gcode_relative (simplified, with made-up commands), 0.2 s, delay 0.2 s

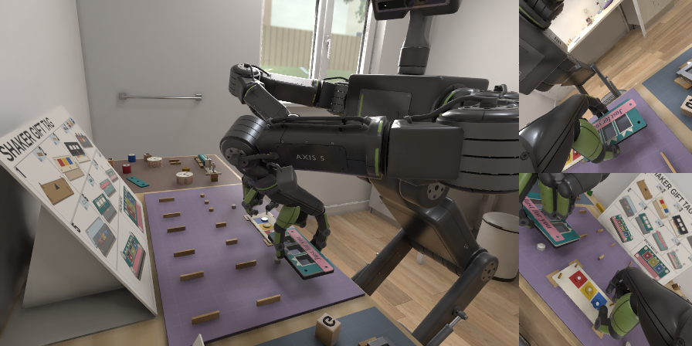R 397 -33 27, 0 -1 -100, 97 25 0, 13, tips 17 27 107, 17 67 108, 7 43 72, -10 41 62, -22 40 56. L 413 167 53, 1 -1 -100, 100 -1 1, 55, tips 15 -11 124, 24 -81 125, 6 -81 125, -10 -43 56, -22 -42 51. Base. Camera 683 568 345, -40 -86 -31, -91 40 5

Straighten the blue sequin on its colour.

T1 G91 G1 X-0.3 Y-0.4 Z0.2 A0.0 B0.0 C0.0 S15.7
T1 M100 (ring) 0.1 -0.1 1.1
T1 M100 (little) 0.6 -1.0 1.6
T2 G91 G1 X0.0 Y0.0 Z0.0 A0.0 B0.0 C0.0 S39.8
